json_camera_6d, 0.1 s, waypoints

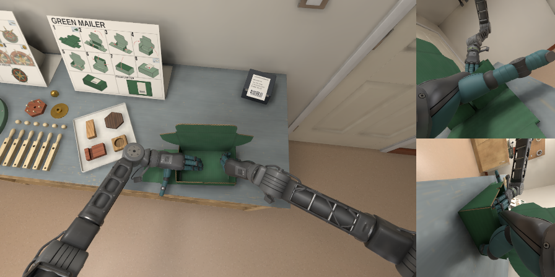R 100 85 793, 4 -31 95, -100 0 4, 15, tips 16 39 123, 21 70 125, 4 67 125, -12 64 120. L -82 123 824, 47 32 82, -88 11 46, 89, tips 122 -2 32, 17 -106 124, 5 -108 125, -12 -102 121. Base. Head 0 69. Camera 1617, 0 -36 -93
{"right": {"position": [0.100, 0.085, 0.793], "rotation": [0.013, 0.951, 0.308, -0.999, 0.000, 0.043], "gripper": 0.015, "thumb": [0.016, 0.039, 0.123], "index": [0.021, 0.070, 0.125], "middle": [0.004, 0.067, 0.125], "ring": [-0.012, 0.064, 0.120]}, "left": {"position": [-0.082, 0.123, 0.824], "rotation": [-0.056, 0.943, -0.329, -0.879, 0.109, 0.464], "gripper": 0.089, "thumb": [0.122, -0.002, 0.032], "index": [0.017, -0.106, 0.124], "middle": [0.005, -0.108, 0.125], "ring": [-0.012, -0.102, 0.121]}, "base": [0.000, 0.000, 0.000], "head": [-0.001, 1.200]}

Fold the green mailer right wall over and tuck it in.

{"right": {"position": [0.096, 0.082, 0.786], "rotation": [0.080, 0.871, 0.485, -0.993, 0.030, 0.111], "gripper": 0.001, "thumb": [0.019, 0.067, 0.109], "index": [0.020, 0.056, 0.121], "middle": [0.004, 0.057, 0.121], "ring": [-0.012, 0.063, 0.120]}, "left": {"position": [-0.081, 0.137, 0.838], "rotation": [-0.050, 0.930, -0.365, -0.887, 0.127, 0.444], "gripper": 0.074, "thumb": [0.122, -0.001, 0.031], "index": [0.017, -0.102, 0.125], "middle": [0.006, -0.102, 0.126], "ring": [-0.013, -0.102, 0.121]}, "base": [0.000, -0.001, 0.000], "head": [0.002, 1.199]}
